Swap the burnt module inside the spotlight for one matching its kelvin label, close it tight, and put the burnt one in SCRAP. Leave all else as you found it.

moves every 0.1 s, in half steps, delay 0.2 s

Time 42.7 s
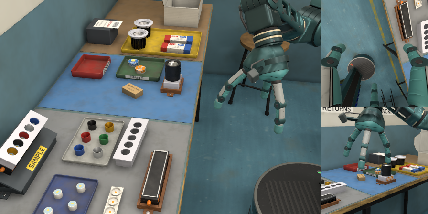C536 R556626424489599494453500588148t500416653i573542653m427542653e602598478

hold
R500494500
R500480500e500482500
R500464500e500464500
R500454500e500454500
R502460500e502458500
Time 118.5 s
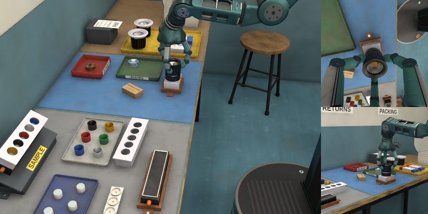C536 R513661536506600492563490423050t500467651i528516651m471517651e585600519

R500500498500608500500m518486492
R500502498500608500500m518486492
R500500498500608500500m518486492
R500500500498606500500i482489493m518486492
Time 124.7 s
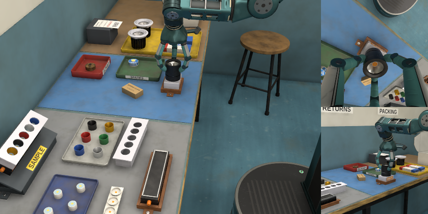C536 R513661536499599490489490401050t500467652i529517652m471517652e577595519

R500498498498560500500i465480480
R500498498498584500500
R500498498500602500500
R500498498500612500500
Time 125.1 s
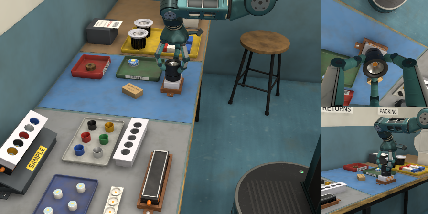C536 R513661536496599490465490407049t500468651i529517652m472516652e574592519

R500498498500614500500
R500498498498614500500
R500498498498614500500
R500498500500614500500
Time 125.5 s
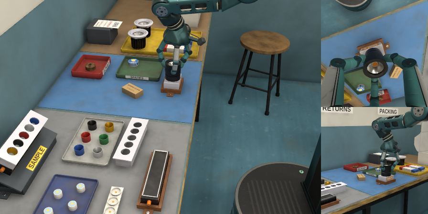C536 R513661536491599495415490448049t500468651i529517652m472516652e565583522

R500498500500614500500
R498498500500614502500
R498498500500614502500
R500498500498614502500
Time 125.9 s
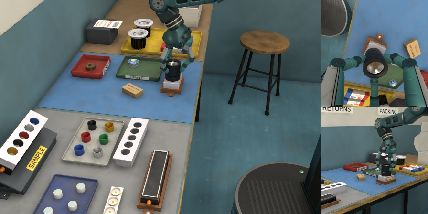C536 R513661536491599505407490536049t500468651i529517652m472516652e563579527

R500498500498614502500
R500500500500614500500
R500500500500612500500
R500498500500614500500
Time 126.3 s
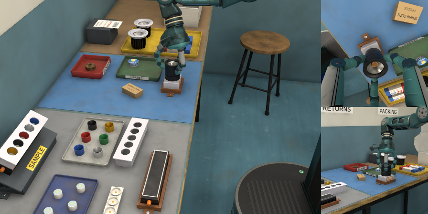C536 R513661536495599510455489588049t500468651i529517652m472516652e571588530

R500498500500610500500
R500498500500596502500
R502500500500576502500t500521492i473484486m528484486
R502500500500548500500t500507498i490494497m510494497
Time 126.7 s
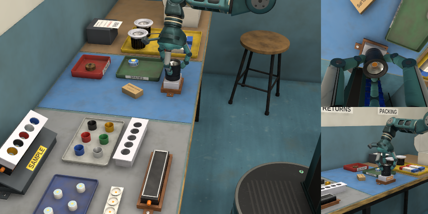C536 R512661535504599510533489594049t500468651i529517652m472516652e580596528

R502498500500524500500t500499500i500500501m499500500
R500498500502504500500t500499500i501501500
R500498500502490500500t500499500i501501500m499501500
R502500498500464498500t500499499i501501499m499501499
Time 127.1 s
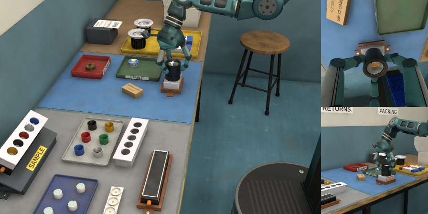C536 R512661536507600506573490567051t500466652i530517652m471517652e585599526

R502500500500440498500t500497500i503502500m497502500
R502500500500416500500t500497500
R502500500500398500500i502501500m498501500
R500500500500388500500m499501500
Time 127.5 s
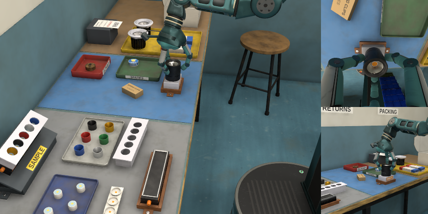C536 R513661536506599509556489582056t500464651i532519652m468518652e582598527

R500500500500386500500t500498501m499501500
R502500498498386498500
R502498498500386498500i501500500
R500498500500386500500t500499500
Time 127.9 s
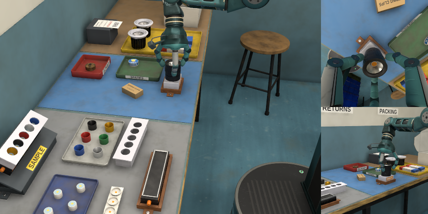C536 R513661536498599511483489598061t500462652i534520652m466519652e574590530

R500500500500386500500
R500498500500388500500
R500498500500386498500
R500500500500386498500
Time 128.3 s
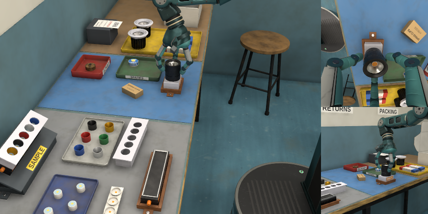C536 R513661536491599507422489562063t500460652i534520652m466520652e565581528

R500500500500386500500
R500500500500386500500
R500500500500386500500
R500500500502386500500
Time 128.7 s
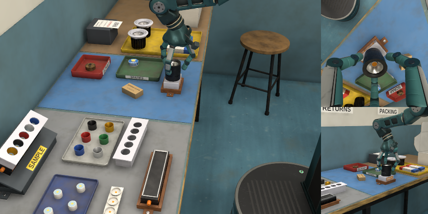C536 R513661536490599497404489476063t500460652i535520652m466520652e564581524

R500500500502390500500
R500500500500406500500
R500500500500424500500t500502500i498499500m502499500
R502500500500452500500t500508500i493496500m507496500
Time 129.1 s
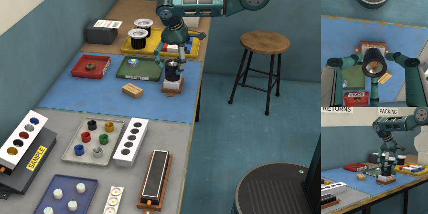C536 R512661536495599491452489413063t500460652i535520652m466520652e572590520

R500500500502474500500t500509500
Rt500507499i490494498m509495498
R500502498500498500500t500517493i478487490m523487490
Rt500527488i467481481m534480481
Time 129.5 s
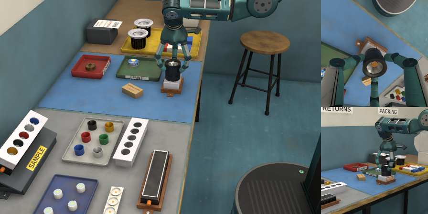C536 R513661536499599490487489401055t500464652i531518652m469518652e577594519

R500500500t500528487i466480480m535480479
hold
R500498500500506500500i467481481m534480480
R500498500500514500500
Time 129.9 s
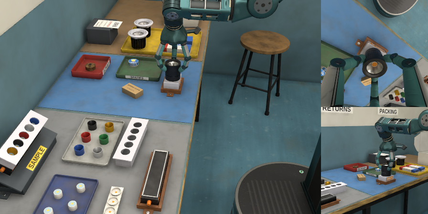C536 R513661536499599490490490401049t500467651i528516651m471517651e577595519

R500500500498536500500
R502500498498560500500
R502500498500582500500
R500500498500596500500
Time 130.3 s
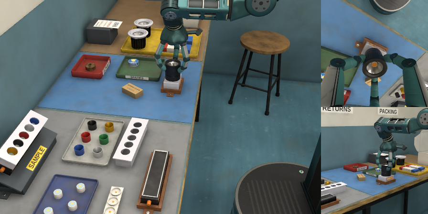C536 R513661536497599490472489405049t500467651i528516651m471517651e575593519

R500498500500604500500
R500498500500606500500
R500500500500608500500
R500500498498608500500
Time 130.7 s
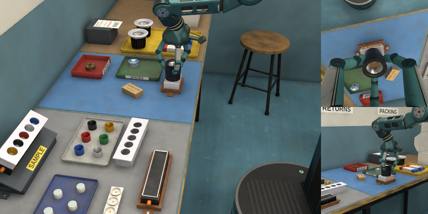C536 R513661536491599495417490445049t500467651i528516651m471517651e567586521

R500498500500606502500
R500500500500606500500
R500500500500606500500
R500500500500608500500
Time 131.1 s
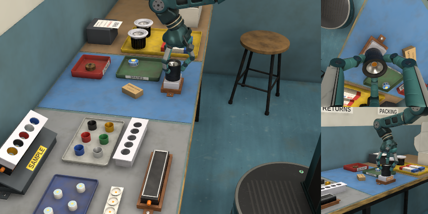C536 R513661536490599502402489518049t500467651i528516651m471517651e562579526

R500500500500606502500
R500500500500608502500
R500500500500606500500
R500500500500606500500
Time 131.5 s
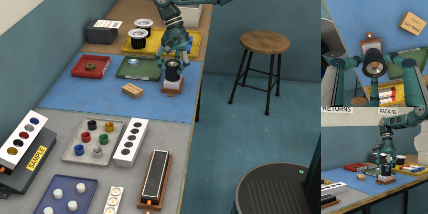C536 R512661536494599509443489581049t500467651i528516651m471517651e566583529

R500500500500606500500
R500500500500604502500
R500500500500588502500
R500498498500566500500
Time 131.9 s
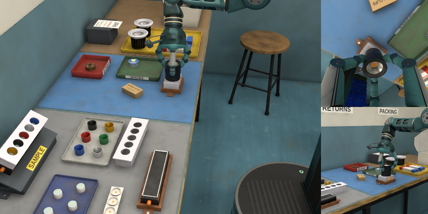C536 R512661536501599510505489599049t500467651i528516651m471517651e576592529

R500500498500548500500
R500500500500538500500
R502500500500532500500
R502500500502532500500
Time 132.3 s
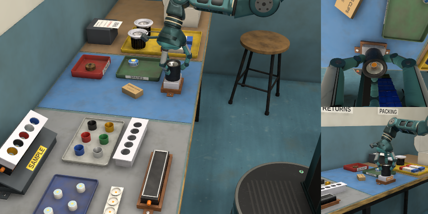C536 R512661536506600508557490582049t500467651i528516651m471517651e582597528

R500500500502534500500
R500500500500534500500
R500500500500534500500
R500500500500532500500
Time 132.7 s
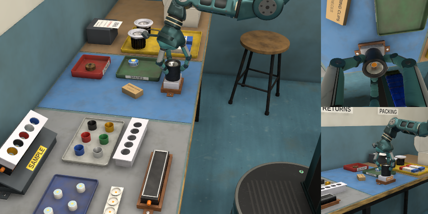C536 R512661536508599507574490566049t500467651i528516651m471517651e585599526

R500500500500526500500
R500500500500498500500
Rm534479480
hold
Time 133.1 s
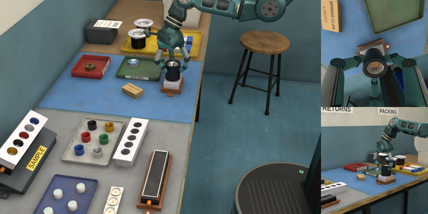C536 R512661535509599505585490552049t500468651i528516651m471516651e586600525

hold
hold
Rt500522491i470483484m529482484
Rt500510497i486492495m513492495
Rt500499500i500500501m500500501
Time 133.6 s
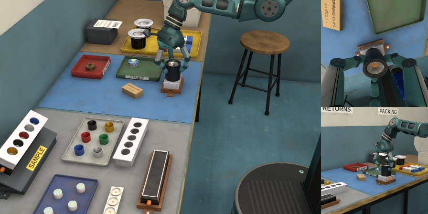C536 R512661535508599506582490556049t500468651i529517652m472516651e586600526

Rt500499500i501500500m499500500
Rt500499500i501501500m499501500
Rt500499500m499501500
Rt500497500i502501500m498501500
Rt500497500m498501500
Rt500498500
Rt500499500i502501500m498501500
R500498500t500498501i502501500m498501500
R500482500t500492501i507504500m493504500
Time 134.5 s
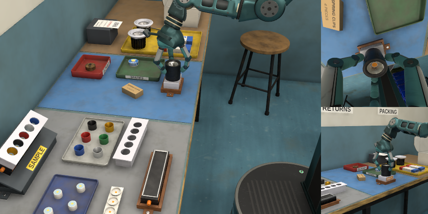C536 R512661536508599506582490556059t500462651i533519652m467519652e586600526

R500462500t500497500i502501500m498501500
R502448500499504506500t500494500i506503500m494503500
R504440498499508514500t500491500i509505500m491505500
R510444499498512520500t500485500i513508500m487508500
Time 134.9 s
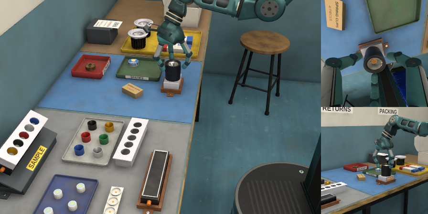C536 R512656536508600506582490556068t500457652i537521652m463521652e586600526

R514452499499514526500t500488500
R516464498499516530500
R519470496497518530500
R521474496497518530500
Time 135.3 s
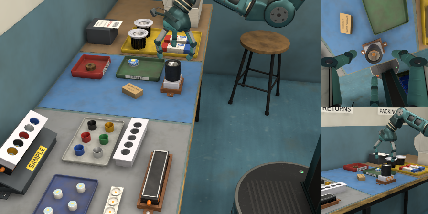C536 R514645535492600505587505548096t500443652i549528652m451528652e594605524

R521476496499518530500
R522480496499518530500
R526482497497516530500
R537482496497514528500
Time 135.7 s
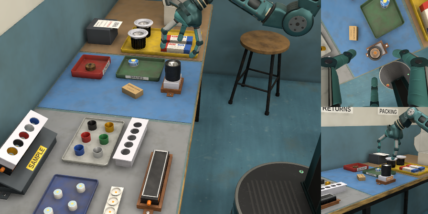C536 R517639534471595506590525536099t500442652i550529652m450529652e608610521

R547482493500512522500
R547492491501508514500
R541504492
R526508497
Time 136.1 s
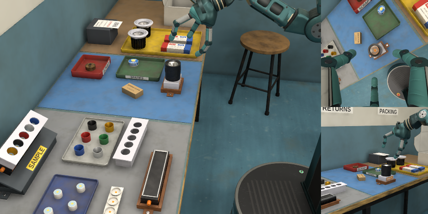C536 R525635533455589509587542527099t500442652i550529652m450529652e624613516

hold
hold
hold
hold
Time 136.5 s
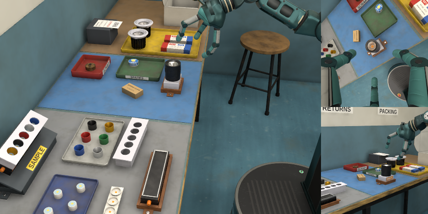C536 R530636533454588509586543527099t500442652i550529652m450529652e632613513

hold
R500502500
hold
hold
hold
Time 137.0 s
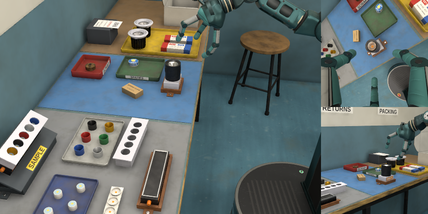C536 R530636533454588509586543527099t500442652i550529652m450529652e632613514

hold
hold
hold
hold
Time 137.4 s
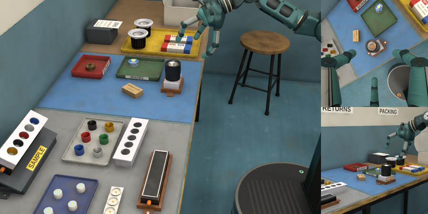C536 R530637533454588509586543527099t500442652i550529652m450529652e632613514

hold
hold
hold
hold
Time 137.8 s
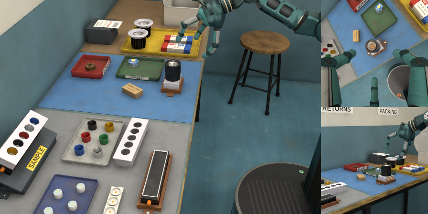C536 R530637533454588509586543527099t500442652i550529652m450529652e632613514

done
